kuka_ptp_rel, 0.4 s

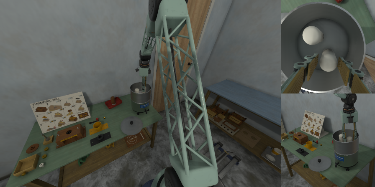R joints 19 37 95 0 48 110, 795 -264 1041, 0 0 -100, 78 -62 0, 62. Torso joints 143. Camera 57 169 1588, 71 -38 -59, -47 -88 0

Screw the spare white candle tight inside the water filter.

PTP_REL {A1 0.00, A2 -0.05, A3 0.10, A4 0.01, A5 -0.16, A6 -35.74}
